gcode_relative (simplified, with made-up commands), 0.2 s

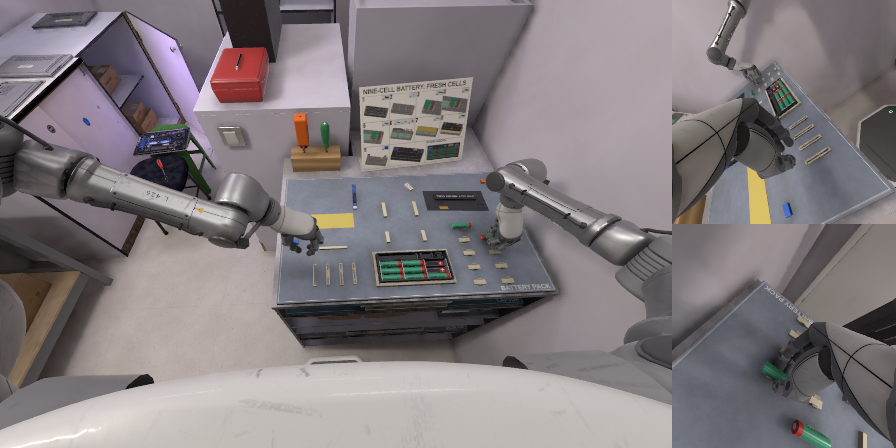R 520 -528 38, 25 0 -97, -97 0 -25, 13, tips 16 36 134, 26 66 135, 7 65 135, -11 44 70. L 444 67 147, 0 0 -100, 2 100 0, 12, tips 16 -36 134, 25 -65 135, 6 -65 135, -11 -44 71. Base. Camera 126 -5 750, 55 -2 -84, -4 -100 0

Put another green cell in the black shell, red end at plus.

T1 G91 G1 X-2.4 Y4.7 Z18.4 A0.6 B0.1 C-6.5 S0.2
T1 M100 (thumb) -0.8 1.1 -0.4
T1 M100 (index) 0.4 -1.2 -0.7
T1 M100 (middle) -0.2 -1.0 -0.2
T1 M100 (ring) 0.0 0.0 -1.6
